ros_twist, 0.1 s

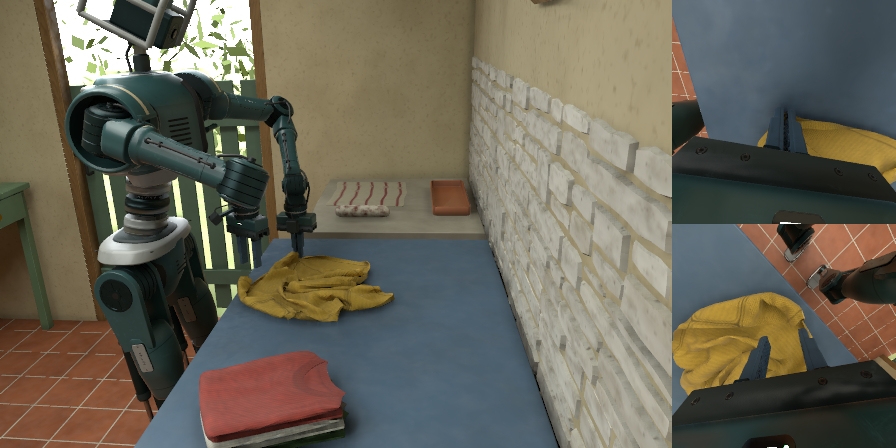R 247 -1 900, 0 -1 -100, -86 52 0, 40. L 312 257 821, -1 0 -100, 99 -13 -1, 4. Base. Camera 688 -1304 1449, -15 93 -32, 99 15 -4

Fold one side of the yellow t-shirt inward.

right_twist: {linear: {x: 0.057, y: -0.041, z: 0.051}, angular: {x: 0.00, y: 0.00, z: -0.09}}
right_gripper: {position: 0.040}
left_twist: {linear: {x: 0.000, y: 0.000, z: 0.000}, angular: {x: 0.00, y: 0.00, z: 0.00}}
left_gripper: {position: 0.006}
cmd_vel: {linear: {x: 0.000, y: 0.000}, angular: {z: 0.00}}
